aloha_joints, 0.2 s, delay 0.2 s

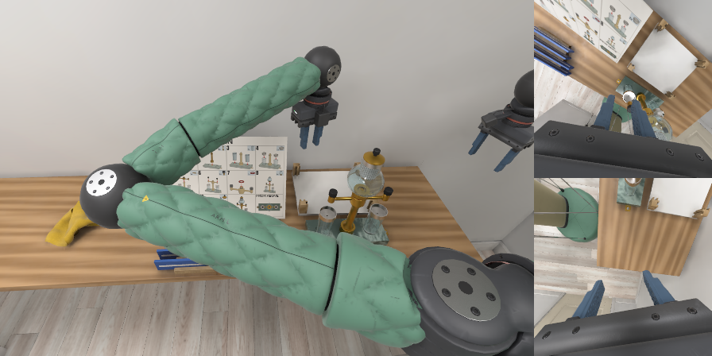R joints 140 35 -128 132 -62 62 137, 538 -93 340, 1 0 -100, 88 48 1, 68. L joints 93 78 -74 130 103 -104 -98, 539 399 359, -2 -1 -100, 48 -88 0, 30. Torso joints 679. Base. Camera -90 486 816, 72 3 -69, 7 -100 2
[1.621, 1.362, -1.297, 2.269, 1.802, -1.811, -1.707, 0.27, 2.441, 0.605, -2.238, 2.296, -1.076, 1.087, 2.398, 0.61, 0.679, 0.000, 0.000, 0.000]

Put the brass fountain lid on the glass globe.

[1.591, 1.396, -1.305, 2.262, 1.757, -1.785, -1.759, 0.27, 2.440, 0.606, -2.239, 2.296, -1.077, 1.087, 2.396, 0.61, 0.679, 0.000, 0.000, 0.000]
